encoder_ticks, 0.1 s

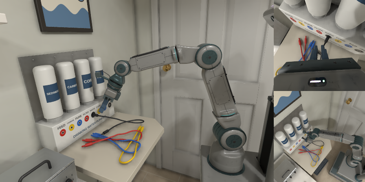R joints -13 13 -1 90 8 46 -15, 630 139 118, 49 20 -85, 38 -92 0, 12. Torso joints 251. Base. Camera 215 768 424, 33 -90 -29, -94 -33 -6
1903,2190,2031,3068,2144,2576,1873,12,251,0,0,2048

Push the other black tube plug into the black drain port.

1952,2180,2065,3083,2225,2581,1717,12,251,0,0,2048
